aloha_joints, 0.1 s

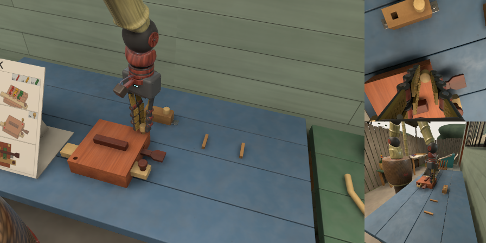R joints -6 27 34 90 1 28 -3, 585 60 890, 0 0 -100, 15 -99 0, 20. Torso joints 310. Camera 160 -389 1450, 61 44 -66, 63 -77 7
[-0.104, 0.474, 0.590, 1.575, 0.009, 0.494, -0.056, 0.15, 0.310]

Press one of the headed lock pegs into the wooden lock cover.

[-0.103, 0.501, 0.600, 1.562, 0.009, 0.474, -0.056, 0.07, 0.310]
